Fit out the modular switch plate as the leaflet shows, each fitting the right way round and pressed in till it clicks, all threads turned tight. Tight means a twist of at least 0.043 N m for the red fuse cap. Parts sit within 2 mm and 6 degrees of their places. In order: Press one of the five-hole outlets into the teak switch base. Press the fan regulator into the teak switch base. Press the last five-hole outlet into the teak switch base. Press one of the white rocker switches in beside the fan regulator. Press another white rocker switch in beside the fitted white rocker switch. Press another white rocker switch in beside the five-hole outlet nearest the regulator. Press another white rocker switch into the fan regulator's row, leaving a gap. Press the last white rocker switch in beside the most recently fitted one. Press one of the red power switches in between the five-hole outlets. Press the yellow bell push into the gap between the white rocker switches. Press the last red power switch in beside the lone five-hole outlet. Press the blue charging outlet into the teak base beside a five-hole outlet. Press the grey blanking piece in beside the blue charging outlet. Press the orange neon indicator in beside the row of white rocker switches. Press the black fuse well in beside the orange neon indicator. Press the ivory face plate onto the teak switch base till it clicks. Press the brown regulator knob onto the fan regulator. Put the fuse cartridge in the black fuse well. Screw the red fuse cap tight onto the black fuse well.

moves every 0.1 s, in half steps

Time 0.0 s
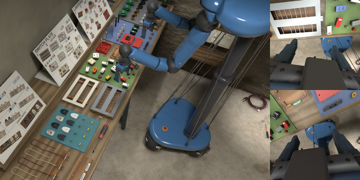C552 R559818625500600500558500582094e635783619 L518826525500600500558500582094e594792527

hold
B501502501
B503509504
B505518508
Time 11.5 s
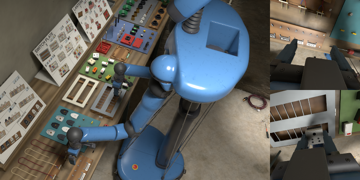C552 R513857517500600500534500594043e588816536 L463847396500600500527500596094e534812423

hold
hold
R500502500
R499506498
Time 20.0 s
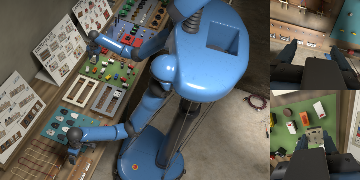C552 R467854579500600500404500527043e543803552 L463847396500600500527500596094e534812423

R561502399500414500500
R561500399499414498500
R560500397499414498500
R560502397499414498500
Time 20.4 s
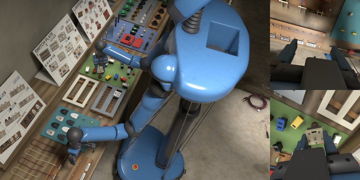C552 R481854557499600500407500463043e558811541 L463847396500600500527500596094e534812423

R561502399499412498500
R558502403500416500500
R554506408500422500500
R544512424499436498500
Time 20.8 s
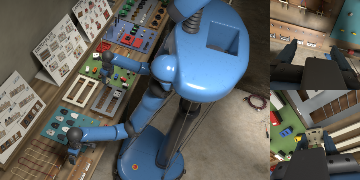C552 R493854535499600501447500415043e571814535 L463847396500600500527500596094e534812423

R528516451497458499500
R514516474497476499500
R506508491
hold
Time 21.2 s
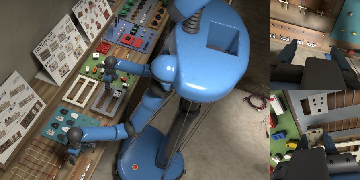C552 R498857528500600500466500406043e576815535 L463847396500600500527500596094e534812423

R500500500
hold
hold
R502502499
R502506499
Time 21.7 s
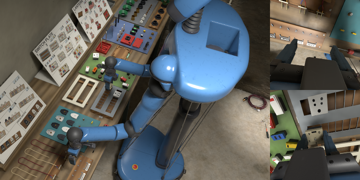C552 R498857528500600500466500406043e576815535 L463847396500600500527500596094e534812423

R502508499
R500508500
R500510500
R501510502
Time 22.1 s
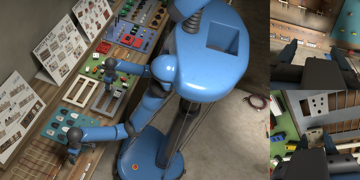C552 R498860528500600500466500406043e576815535 L463847396500600500527500596094e534812423

R501510502
R500510500
R500510500
R500510500
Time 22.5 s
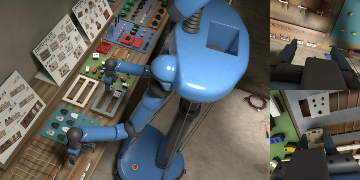C552 R498862528500600500466500406043e577815535 L463847396500600500527500596094e534812423

R500510500
R500510500
R500510500
R502508499
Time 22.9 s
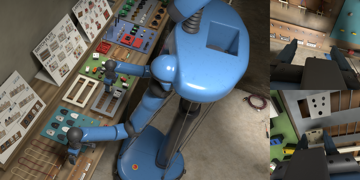C552 R498864528500600500466500406043e577815535 L463847396500600500527500596094e534812423

R502508499
R500508500
R500510500
R500514500
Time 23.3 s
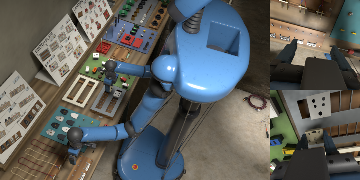C552 R498865528499600500466500406043e577815535 L463847396500600500527500596094e534812423

R500518500
R500522500
R500524500
R500500500
